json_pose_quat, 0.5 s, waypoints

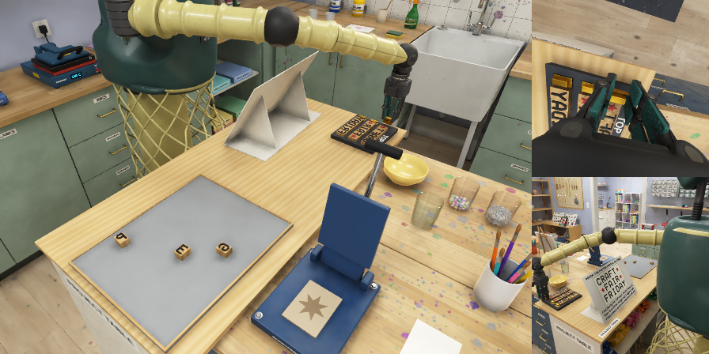R 874 271 66, 0 -1 -100, 99 -14 0, 25. Base. Camera 1159 -1075 770, -42 66 -62, 84 54 0
{"arm": {"position": [0.874, 0.271, 0.066], "rotation": [0.003, 0.754, 0.657, -0.002], "gripper": 0.025}, "base": [0.000, 0.000, 0.000]}

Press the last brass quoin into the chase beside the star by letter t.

{"arm": {"position": [0.874, 0.270, 0.065], "gripper": 0.016}}
